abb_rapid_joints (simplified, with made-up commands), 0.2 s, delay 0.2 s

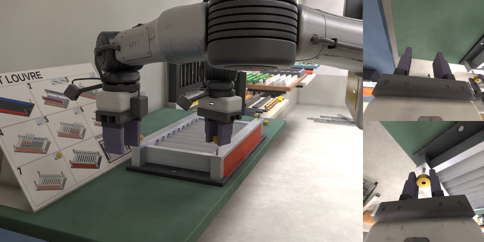R joints 95 1 -102 103 92 -78 41, 383 106 112, 0 0 -100, 87 -49 0, 27. L joints 104 58 -109 102 96 -82 36, 520 341 151, 0 0 -100, -11 -99 0, 48. Torso joints 267. Base. Camera 199 1008 365, 29 -93 -23, -95 -30 2
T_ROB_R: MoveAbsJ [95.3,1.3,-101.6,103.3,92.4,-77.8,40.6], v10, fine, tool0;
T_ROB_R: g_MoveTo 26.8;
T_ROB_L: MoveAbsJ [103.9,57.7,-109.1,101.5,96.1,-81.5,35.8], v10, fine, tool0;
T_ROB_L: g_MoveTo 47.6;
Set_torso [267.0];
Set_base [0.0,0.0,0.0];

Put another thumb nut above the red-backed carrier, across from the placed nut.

T_ROB_R: MoveAbsJ [94.4,1.1,-102.3,103.0,91.5,-77.2,40.6], v20, fine, tool0;
T_ROB_R: g_MoveTo 18.4;
